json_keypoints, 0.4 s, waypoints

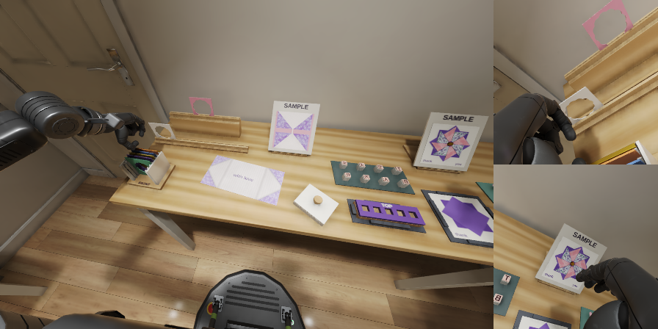R 421 -531 267, 0 0 -100, 95 -30 0, 96, tips 15 -12 123, 21 106 124, 4 106 125, -13 107 122, -28 104 102. L 491 417 127, 12 0 -99, -99 -3 -12, 12, tips 17 -28 107, 18 -65 108, 7 -44 68, -10 -40 61, -22 -40 55. Base. Camera 133 10 492, 63 9 -77, 13 -99 -2
{"right": {"points": [421.0, -531.3, 387.4, 366.0, -514.0, 267.3, 476.7, -548.4, 267.5], "thumb": [15.0, -12.1, 123.1], "index": [21.1, 105.6, 124.2], "middle": [4.0, 106.3, 125.3], "ring": [-12.5, 106.7, 121.6], "little": [-28.1, 104.4, 102.2]}, "left": {"points": [476.4, 417.3, 245.9, 475.2, 416.5, 124.8, 506.7, 417.4, 128.7], "thumb": [17.2, -27.6, 106.5], "index": [17.7, -64.8, 107.9], "middle": [6.7, -43.9, 68.2], "ring": [-9.9, -40.4, 60.5], "little": [-21.7, -40.0, 55.2]}, "base": [0.0, 0.0, 0.000]}

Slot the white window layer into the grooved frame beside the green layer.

{"right": {"points": [422.2, -531.3, 387.0, 366.9, -513.9, 267.0, 477.7, -548.4, 267.1], "thumb": [14.9, -12.0, 123.1]}, "left": {"points": [593.7, 429.0, 233.1, 591.2, 428.7, 112.1, 621.9, 430.3, 115.5], "thumb": [17.3, -27.9, 106.7], "index": [17.6, -64.6, 107.9], "middle": [6.7, -43.9, 73.7], "ring": [-9.9, -40.0, 66.1], "little": [-21.5, -40.0, 58.0]}, "base": [0.0, -0.1, 0.000]}
